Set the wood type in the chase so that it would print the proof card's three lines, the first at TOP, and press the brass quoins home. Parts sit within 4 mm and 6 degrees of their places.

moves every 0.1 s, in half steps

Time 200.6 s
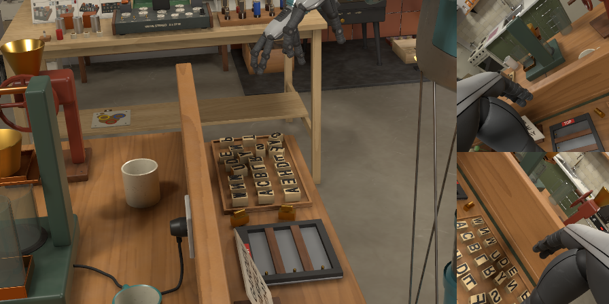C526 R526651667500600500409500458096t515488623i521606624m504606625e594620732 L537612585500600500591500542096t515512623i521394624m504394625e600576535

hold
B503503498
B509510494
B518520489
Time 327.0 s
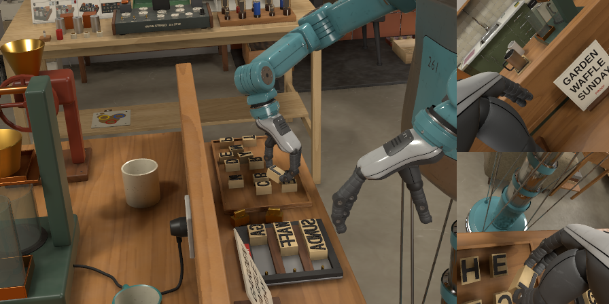C526 R520695614480595523566530431031t515523624i522569626m504570625e552631675 L546637465500600500600500501096t515512623i521394624m504394625e638598439

R499496415511582512500
R499498415508582506500
R498498416506582503500
R496498418501582501500
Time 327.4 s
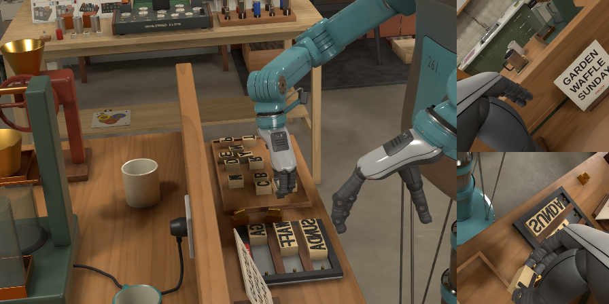C526 R520695597495593537514537408031t516523625i522569626m504570625e549638665 L546637465500600500600500501096t515512623i521394624m504394625e638598439

R498500419496582501500
R499502421491580503500
R499502424487580504500
R499504424484582507500
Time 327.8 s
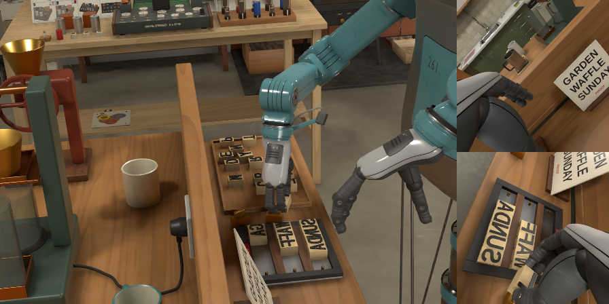C526 R520695582512595530466533412031t516523625i522569626m504570625e550646654 L546637465500600500600500501096t515512623i521394624m504394625e638598439

R500504425481582512500
R503504425478582518500
R505506424480580522500
R505508427484578526500
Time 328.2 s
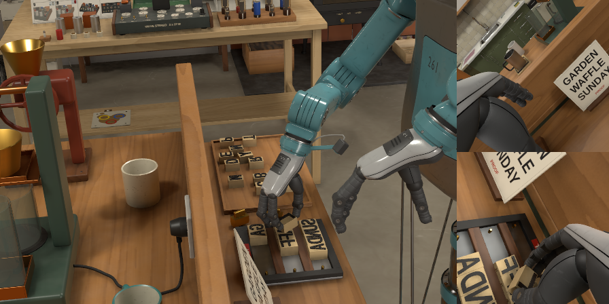C526 R520696563511599506414513450031t516523625i522569626m504570625e558656643 L546637465500600500600500501096t515512623i521394624m504394625e638598439

R506510431488574528500
R506512439492562527500
R505516453497546523500
R504514472498528516500t500517496m500495499
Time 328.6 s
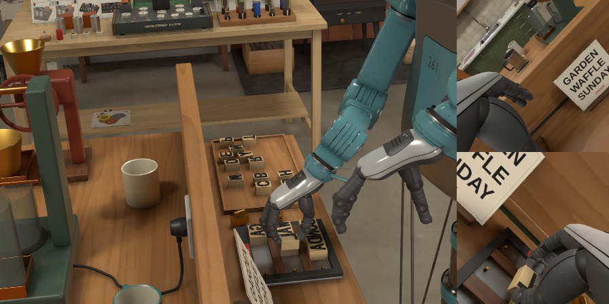C526 R521699551495600499401495489031t516523625i522569626m504570625e568662625 L546637465500600500600500501096t515512623i521394624m504394625e638598439

R502508490498512507500
hold
hold
hold
